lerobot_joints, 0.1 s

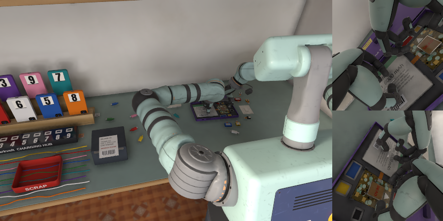R joints 103 55 -87 88 122 -56 -6, 592 -85 15, -4 -11 -99, 33 94 -12, 23, tips 13 15 91, 13 65 92, 5 37 62. L joints 99 39 -79 99 76 -89 107, 587 -3 12, 0 -1 -100, -99 13 0, 8, tips 14 -25 91, 15 -54 92, 6 -36 62. Torso joints 127. Base. Camera -176 375 683, 75 -18 -63, -23 -97 1
{"right_j1.pos": 102.5, "right_j2.pos": 54.8, "right_j3.pos": -87.4, "right_j4.pos": 88.5, "right_j5.pos": 122.2, "right_j6.pos": -56.2, "right_j7.pos": -6.4, "right_grip.pos": 29, "right_thumb_x.pos": 13.4, "right_thumb_y.pos": 14.7, "right_thumb_z.pos": 90.5, "right_index_x.pos": 13.2, "right_index_y.pos": 64.7, "right_index_z.pos": 92.0, "right_middle_x.pos": 5.2, "right_middle_y.pos": 36.7, "right_middle_z.pos": 61.9, "left_j1.pos": 98.7, "left_j2.pos": 38.8, "left_j3.pos": -78.7, "left_j4.pos": 98.8, "left_j5.pos": 76.4, "left_j6.pos": -88.7, "left_j7.pos": 107.2, "left_grip.pos": 10, "left_thumb_x.pos": 14.4, "left_thumb_y.pos": -24.6, "left_thumb_z.pos": 90.6, "left_index_x.pos": 14.6, "left_index_y.pos": -54.4, "left_index_z.pos": 91.6, "left_middle_x.pos": 5.7, "left_middle_y.pos": -36.2, "left_middle_z.pos": 61.8, "t1.pos": 126.6, "forward.pos": 0.0, "left.pos": 0.0, "turn_left.pos": 0.0}

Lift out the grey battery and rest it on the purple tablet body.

{"right_j1.pos": 102.5, "right_j2.pos": 54.9, "right_j3.pos": -87.3, "right_j4.pos": 88.4, "right_j5.pos": 122.3, "right_j6.pos": -56.2, "right_j7.pos": -6.6, "right_grip.pos": 30, "right_thumb_x.pos": 13.2, "right_thumb_y.pos": 14.4, "right_thumb_z.pos": 90.7, "right_index_x.pos": 12.9, "right_index_y.pos": 64.7, "right_index_z.pos": 91.9, "right_middle_x.pos": 5.2, "right_middle_y.pos": 36.8, "right_middle_z.pos": 61.9, "left_j1.pos": 100.1, "left_j2.pos": 37.0, "left_j3.pos": -79.9, "left_j4.pos": 97.6, "left_j5.pos": 78.5, "left_j6.pos": -94.3, "left_j7.pos": 116.4, "left_grip.pos": 10, "left_thumb_x.pos": 14.3, "left_thumb_y.pos": -24.1, "left_thumb_z.pos": 90.3, "left_index_x.pos": 14.6, "left_index_y.pos": -54.2, "left_index_z.pos": 91.5, "left_middle_x.pos": 5.7, "left_middle_y.pos": -36.2, "left_middle_z.pos": 62.0, "t1.pos": 126.6, "forward.pos": 0.0, "left.pos": 0.2, "turn_left.pos": 0.0}
